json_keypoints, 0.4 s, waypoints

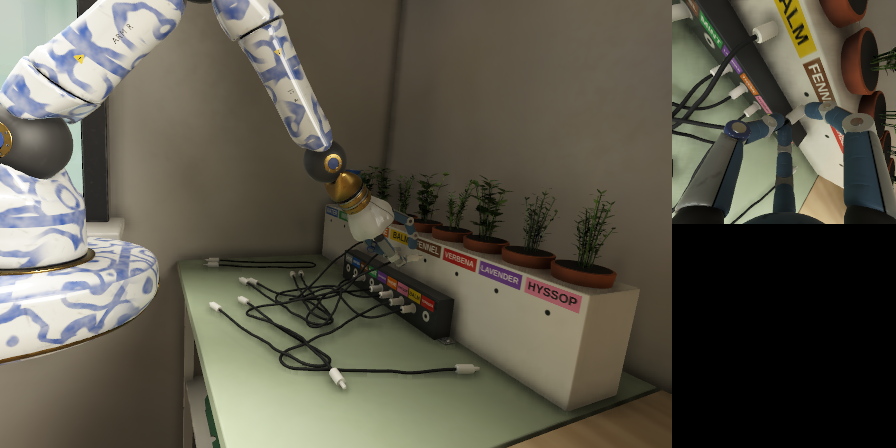R 662 -68 137, 71 3 -70, 37 -86 35, 20, tips 0 -9 147, 31 18 147, -8 6 146. Base. Camera 214 -677 321, 44 88 -17, 90 -43 8
{"arm": {"points": [576.3, -71.5, 220.8, 654.5, -51.0, 129.9, 669.4, -85.1, 143.8], "thumb": [0.0, -8.5, 146.6], "index": [30.6, 17.7, 146.6], "middle": [-8.1, 5.6, 145.9]}, "base": [0.0, 0.0, 0.000]}

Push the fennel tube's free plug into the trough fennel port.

{"arm": {"points": [582.5, -74.2, 222.1, 659.8, -57.3, 131.0, 670.1, -78.2, 139.3], "thumb": [0.0, -4.0, 144.7], "index": [30.6, 17.8, 146.5], "middle": [-2.3, 1.8, 142.6]}, "base": [0.5, -0.1, 0.000]}
